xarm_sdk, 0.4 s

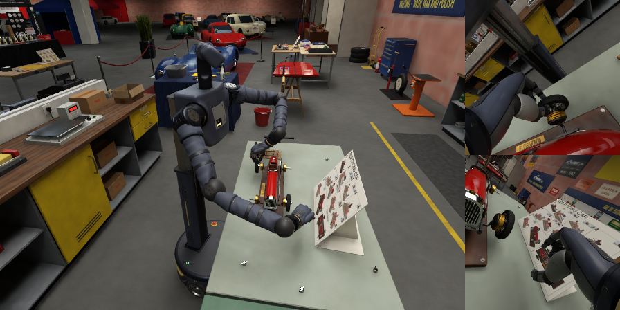R 618 -231 89, 15 50 -85, 27 81 53, 35, tips 15 13 124, 14 81 126, 6 43 74, -10 40 66, -22 39 59. L 282 131 111, -6 -2 -100, 96 27 -7, 4, tips 15 -34 124, 15 -61 125, 7 -44 71, -10 -40 63, -21 -39 57. Base. Camera 700 -1112 892, -37 79 -49, 91 41 -3
right.set_servo_cartesian([618.3, -230.5, 88.7, 148.3, -0.8, 162.3])
right.set_gripper_position(306)
right.move_thumb(14.6, 12.6, 124.2)
right.move_index(14.5, 80.9, 125.9)
right.move_middle(6.4, 43.4, 74.0)
right.move_ring(-9.8, 40.5, 66.2)
right.move_little(-21.7, 39.3, 59.3)
left.set_servo_cartesian([282.4, 130.5, 111.2, -176.3, -0.1, 105.7])
left.set_gripper_position(31)
left.move_thumb(14.8, -33.9, 124.5)
left.move_index(15.4, -61.3, 125.3)
left.move_middle(6.7, -43.5, 71.1)
left.move_ring(-9.9, -40.4, 63.0)
left.move_little(-20.7, -38.8, 56.8)
base.move(0.0, 0.0, 0.0)

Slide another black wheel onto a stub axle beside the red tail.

right.set_servo_cartesian([618.2, -230.4, 88.8, 148.3, -0.8, 162.3])
right.move_thumb(14.6, 12.7, 124.3)
right.move_index(14.5, 81.1, 125.9)
right.move_middle(6.4, 43.4, 74.1)
right.move_ring(-9.9, 40.8, 65.5)
right.move_little(-21.1, 39.6, 58.7)
left.set_servo_cartesian([292.5, 132.7, 111.1, -176.3, 0.0, 105.6])
left.set_gripper_position(0)
left.move_thumb(15.9, -48.6, 119.6)
left.move_index(17.5, -46.4, 120.3)
left.move_middle(6.8, -43.7, 66.2)
left.move_ring(-9.9, -40.4, 58.2)
left.move_little(-20.7, -39.6, 53.1)
